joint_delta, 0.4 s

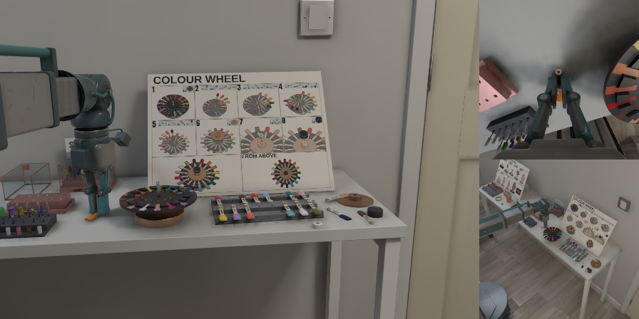R joints 10 87 118 67 0 -87 15, 685 -116 19, 0 0 -100, -43 -90 0, 6. Torso joints 585. Base. Camera -156 -327 323, 96 -9 -25, -9 -100 -1

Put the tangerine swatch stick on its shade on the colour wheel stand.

R516541503504514446805498 B500500500
